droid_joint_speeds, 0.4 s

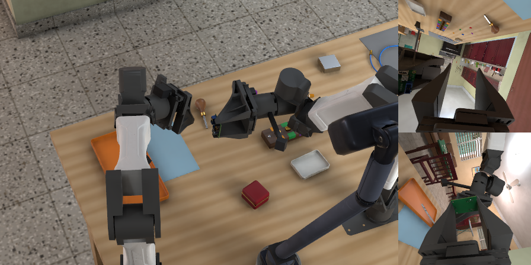R joints 36 1 142 -60 41 95, 270 44 227, 9 99 7, 0 -7 100, 44. L joints 17 -12 121 20 45 -23, 366 95 180, 33 -83 -45, 91 41 -9, 52. Camera -565 448 1371, 57 -24 -78, -36 -93 3

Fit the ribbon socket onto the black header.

[0.11, 0.00, 0.09, -0.22, 0.23, 0.15, 0.55, -0.04, 0.64, -0.79, 0.70, 0.77, 0.12, 0.31]
